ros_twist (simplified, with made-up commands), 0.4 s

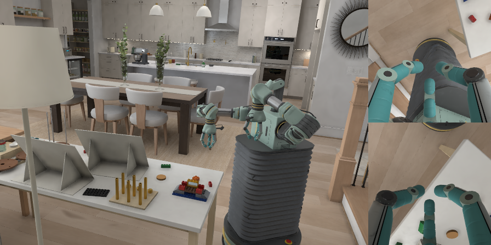R 419 -121 150, 0 0 -100, 51 86 0, 18, tips 0 -17 146, 14 9 147, -15 8 147. L 329 267 344, 0 0 -100, 87 -49 0, 24, tips 0 19 147, 18 -10 147, -18 -10 147. Base. Camera 1109 1490 833, -29 -91 -29, -96 29 5

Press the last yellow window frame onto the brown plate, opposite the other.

right_twist: {linear: {x: 0.000, y: 0.002, z: 0.000}, angular: {x: 0.00, y: 0.00, z: 0.00}}
right_gripper: {position: 0.018}
right_thumb: {thumb_x: 0.000, thumb_y: 0.000, thumb_z: 0.000}
right_index: {index_x: 0.000, index_y: 0.000, index_z: 0.000}
right_middle: {middle_x: 0.000, middle_y: 0.000, middle_z: 0.000}
left_twist: {linear: {x: 0.000, y: 0.002, z: -0.001}, angular: {x: 0.00, y: 0.00, z: 0.00}}
left_gripper: {position: 0.024}
left_thumb: {thumb_x: 0.000, thumb_y: 0.000, thumb_z: 0.000}
left_index: {index_x: 0.000, index_y: 0.000, index_z: 0.000}
left_middle: {middle_x: 0.000, middle_y: 0.000, middle_z: 0.000}
cmd_vel: {linear: {x: -0.020, y: -0.087}, angular: {z: -0.023}}
